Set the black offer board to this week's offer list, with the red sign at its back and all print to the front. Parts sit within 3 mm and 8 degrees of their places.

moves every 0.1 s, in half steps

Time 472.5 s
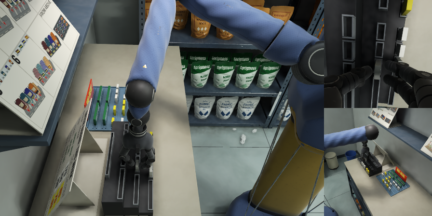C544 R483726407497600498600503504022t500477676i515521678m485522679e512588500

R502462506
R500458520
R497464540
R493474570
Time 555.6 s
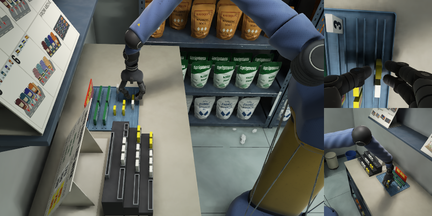C544 R470743523500600500600500501023t500476676i515522679m485522678e545572533

hold
hold
Rt500503500i500494499m500496500
Rt500504500m500495500
Rt500504500i500494499
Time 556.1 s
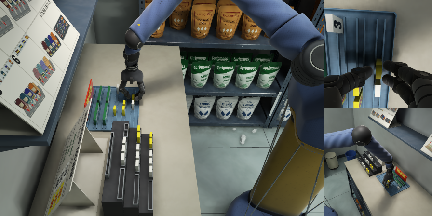C544 R470743523499600500600501501017t500479676i515518678m485519678e545572533

R502496499t500504500i500495500m500495500
Rt500504500i500496500m500495500
Rt500504500i500496500m500495500
Rt500499500i500499500m500499500
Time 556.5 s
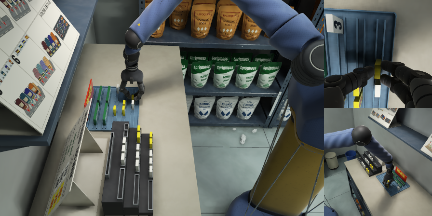C544 R470743523499600500600501501010t500482677i515514678m485514678e545572533

Rt500503499i500498499m500498499
Rt500506497i500496498m500496498
Rt500508497i500495498m500495498
R502494499i500495498
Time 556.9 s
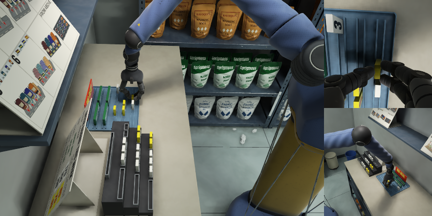C544 R470743523499600500600501501008t500483676i515513678m485514678e545572533

R502476499i500494498m500495498
R502452496
R504426485500500503500e524468505
R504410469498500507500
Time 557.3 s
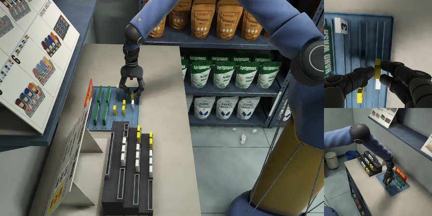C544 R470734522499600500600501501008t500483676i515513678m485514678e549567534

R504408449496500508500
R504416432495500506500
R503428415495500506500
R502440403496500508500e513484500
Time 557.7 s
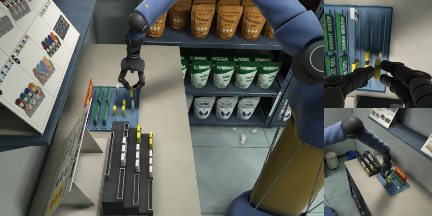C544 R470717509493600497600507501008t500483676i515513678m485514678e557556534

R503450398494500509500
R506458398494500509500
R507464397494502509500
R507470392493502510500
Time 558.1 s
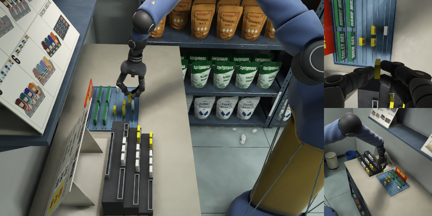C544 R471708488486599495599514500008t500483676i515513678m485514678e560553534

R504478389493500510500e480520497
R504484389494500509500
R506490388494500509500
R505496391496500508500
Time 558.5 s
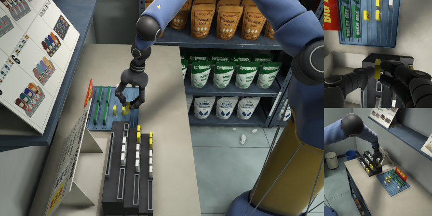C544 R471705465478597491598522499008t500483676i515513678m485514678e556555532

R506500398496500508500
R504502409e452530479
R505508426497500502500
R505514446
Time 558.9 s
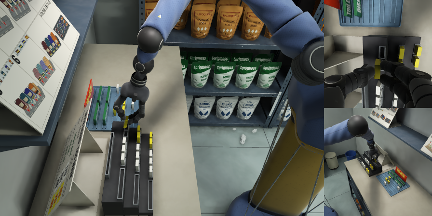C544 R471706446475596489597525498008t500483676i515513678m485514678e547560528

R504520472
R504522489
R503514498
hold
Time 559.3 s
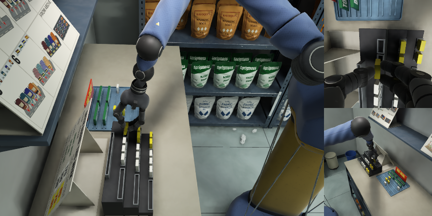C544 R471710442475596489597525498008t500483676i515513678m485514678e543563526

hold
hold
hold
R503498500
R504498502
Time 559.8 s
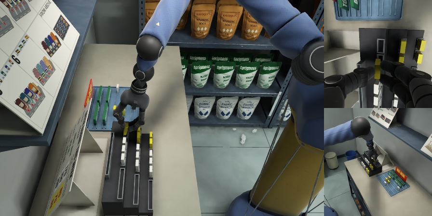C544 R471710442475596489597525498008t500483676i515513678m485514678e543563526

hold
hold
hold
R502506499502502503500
R502516499502504506500
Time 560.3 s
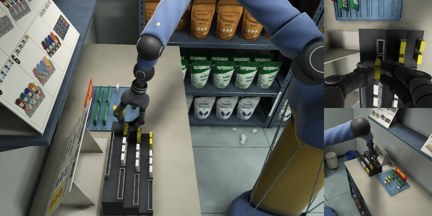C544 R471711443474596489597526498008t500483676i515513678m485514678e542563525

R506514501
R506504505
R508498507
R506498505500500497500
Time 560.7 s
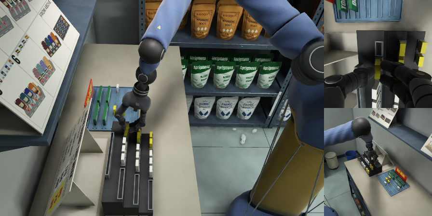C544 R472713443472596490596528497008t500483676i515513678m485514678e542564525

R500498500504498489500
R492500496507498482500
R488504494510498477500
R487506492512500476500
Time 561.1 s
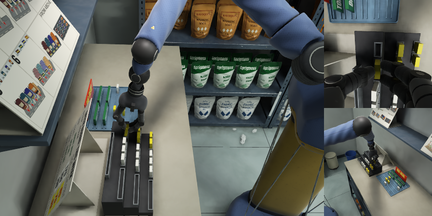C544 R471714443483598494599517499008t500483676i515513678m485514678e537564521

R488506491512500479500
R492506493508500484500
R498502497506500491500
hold
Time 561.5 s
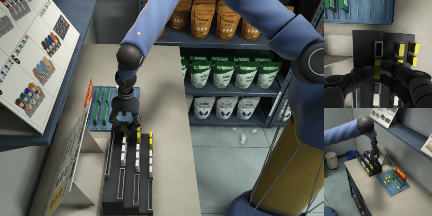C544 R469715442495600499600505500008t500483676i515513678m485514678e530567514

hold
hold
Rt500505498i500496498m500496498
Rt500502500i500499500m500499500
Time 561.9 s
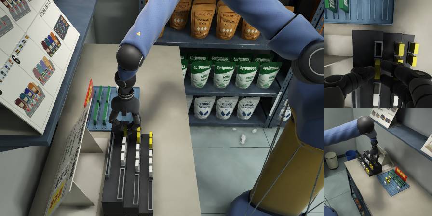C544 R469715442495600500600505500008t500483676i515513678m485514678e530567513

Rt500499500i500501500m500501500
Rt500498500i500502500m500502500
Rt500497500i500503500m500503500
Rt500496500i500504500m500504500
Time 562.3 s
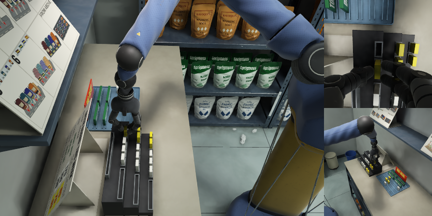C544 R469715442495600500600505500014t500480676i515516678m485517678e530567513

R503496500t500496500i500506500m500505500
Rt500498500i500505500m500504500
Rt500499500m500503500
Ri500502500
R503494500
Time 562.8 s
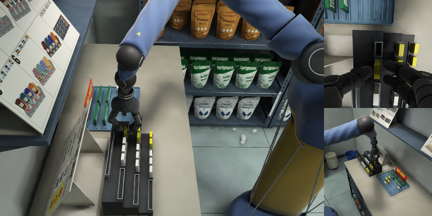C544 R469715442495600500600505500022t500477676i515521678m485521678e530567513

R503480500
R502464503
R499460518
R498468537e519488516
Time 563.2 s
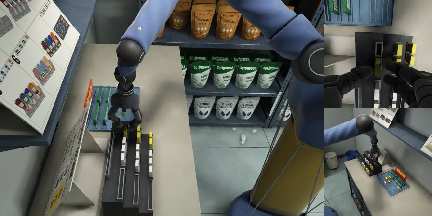C544 R469710444495600500600505500022t500477676i515522678m485522678e532564515

R492480566e524488519
R486490588500498497500e528488524
R485498604
R485502606
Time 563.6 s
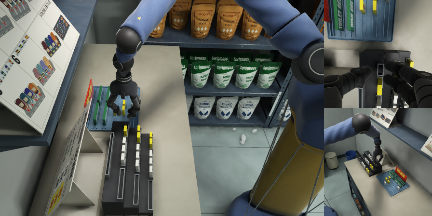C544 R466708460497600500600503501022t500477676i515522678m485522678e540560520

R487510605
R487518605502500499500
R487528602
R487536600502498499500e495524514
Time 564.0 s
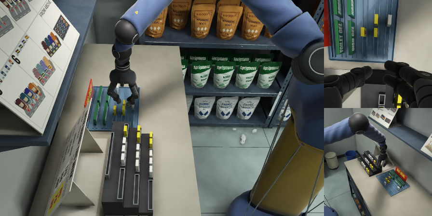C544 R463712482498600500600502501022t500477676i515522678m485522678e544558524

R486544598
R487546592502500499500
R488550587
R491554577
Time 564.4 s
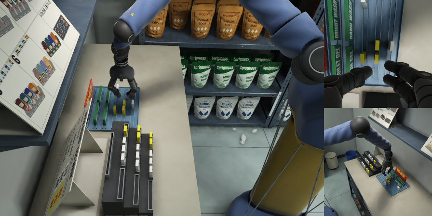C544 R460723503499600500600501501022t500477676i515522678m485522678e543563526

R493554558
R496552538
R499542518
R501532504e479536498
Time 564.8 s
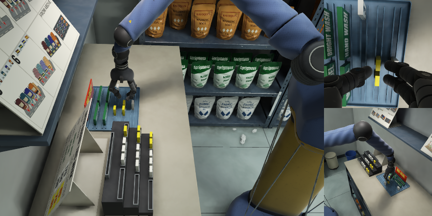C544 R459734512499600500600501501022t500477676i515522678m485522678e540569527

R502514499500500500500
R503502498
hold
hold
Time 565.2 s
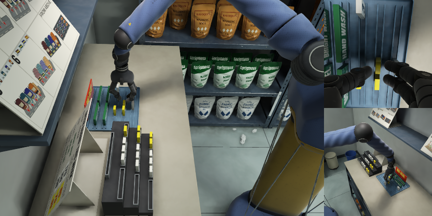C544 R459736512500600500600500501022t500477676i515522678m485522678e539571527

hold
hold
hold
R500498497
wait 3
R503512498
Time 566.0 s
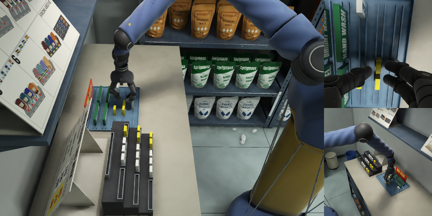C544 R459736512499600500600501501022t500477676i515522678m485522678e539571527

R503528498
R500530497
R500520497
R502508499
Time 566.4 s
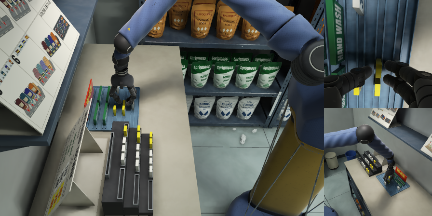C544 R459742512500600500600500501022t500477676i515522678m485522678e537575526

hold
hold
hold
hold
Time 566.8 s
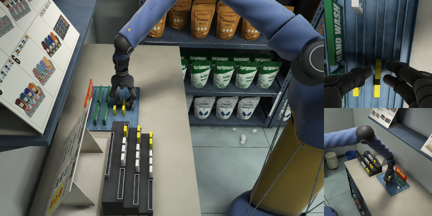C544 R459743512499600500600501501022t500477676i515522678m485522678e536575526

Rt500504500i500495500m500495500
hold
Rt500504500i500495500m500495500
Rt500504500i500495500m500495500
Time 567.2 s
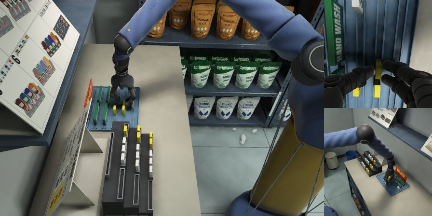C544 R459743512499600500600500501014t500481676i515517678m485517678e536575526

Rt500504500i500495500m500495500
Rt500504500i500495500m500495500
Rt500501499i500499499m500499499
Rt500504498i500498498m500497498
Rt500507497i500496498m500495498
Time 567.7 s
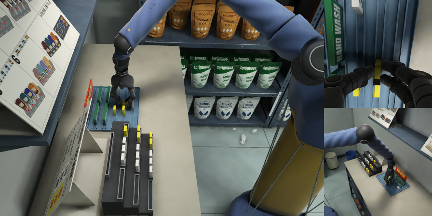C544 R459743512499600500600500501009t500483676i515515678m485514678e536575526

Rt500508497i500495498m500494498
R502484499
R503462498i500494498
R504436489500500503500e518478507
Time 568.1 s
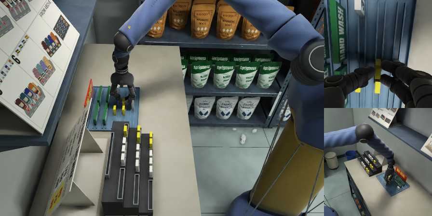C544 R459738512499600501600501501008t500484676i515514678m485514678e538573526

R510416473498500507500
R512406453496500508500
R516410435494500509500
R518420421493500510500
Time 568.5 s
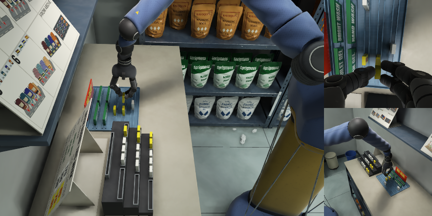C544 R461719501492600498600508501008t500484676i515514678m485514678e548562530

R519428413494502512500e534478515
R522436406494502512500e528486514
R524444399492500513500
R525454396491500512500
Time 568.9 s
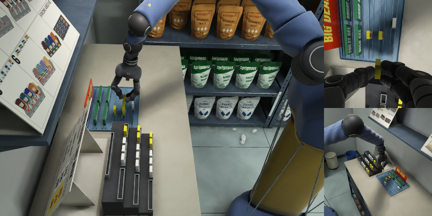C544 R465707481482598494598518500008t500484676i515514678m485514678e556556533

R524464392493500510500
R524478392494500509500
R523490395494500509500e474520495
R519504413495500506500e467528492
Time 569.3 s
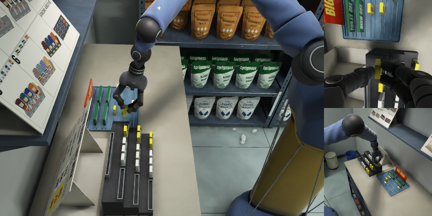C544 R469703460476596490597524499008t500484676i515514678m485514678e555556532

R515520436
R511530459
R507530480
R504522495
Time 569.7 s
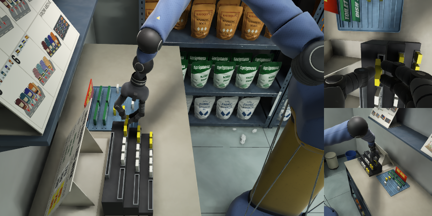C544 R471710452475596490597525499008t500484676i515514678m485514678e548560530

R503508500
hold
hold
hold
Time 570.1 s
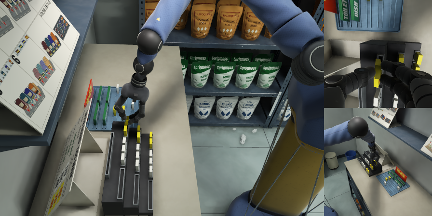C544 R471710453475596489597525499008t500484676i515514678m485514678e548561530

R502508499500500503500
R502516499500502503500
R506512501500502503500
R507502502
